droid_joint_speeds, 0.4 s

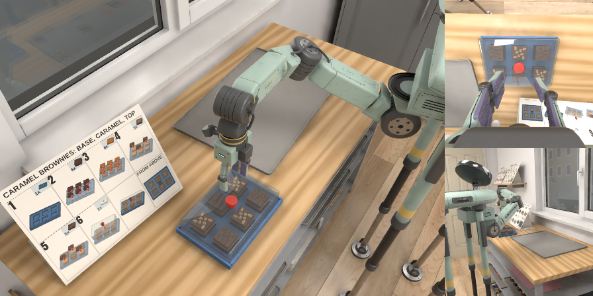R joints -10 117 -84 74 -66 102 99, 584 436 195, 0 0 -100, 20 98 0, 58. Torso joints 610. Base. Camera 340 1008 989, 29 -61 -74, -90 -43 0

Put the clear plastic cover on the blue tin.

done
